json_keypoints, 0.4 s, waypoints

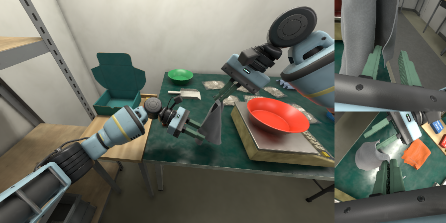R 548 -134 284, -1 45 -89, 58 73 36, 3. L 505 -98 153, -32 -92 -24, -94 33 -1, 30. Base. Head 5 42. Camera 214 7 516, 74 6 -67, 9 -100 0
{"right": {"points": [549.3, -187.9, 391.1, 541.9, -142.3, 279.7, 554.9, -125.8, 287.9]}, "left": {"points": [543.8, 12.0, 182.2, 481.8, -89.7, 153.3, 529.2, -106.3, 153.6]}, "base": [0.0, 0.0, 0.000], "head": [0.086, 0.734]}

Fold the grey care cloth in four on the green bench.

{"right": {"points": [549.4, -187.8, 391.2, 542.7, -141.3, 280.4, 554.2, -126.6, 287.6]}, "left": {"points": [542.4, 7.5, 180.7, 480.5, -94.3, 152.1, 527.9, -110.8, 152.3]}, "base": [0.2, 0.1, 0.000]}
